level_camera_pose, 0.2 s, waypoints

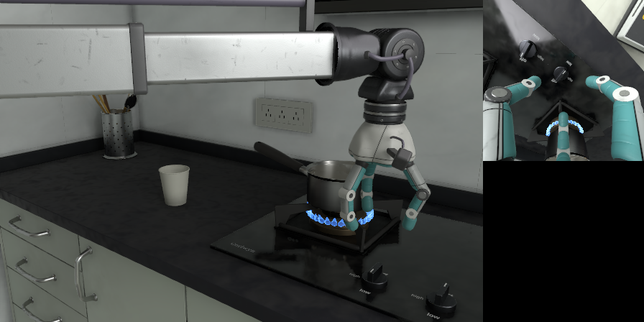R 209 271 651, 0 100 0, -86 0 51, 79, tips 0 -48 147, 42 24 147, -41 24 147. Camera 400, 0 27 96, 100 1 0
R552568413500600500414500551079t500500500i500500500m500500500

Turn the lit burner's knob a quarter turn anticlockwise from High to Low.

R552562413500600500414500551080m499500500
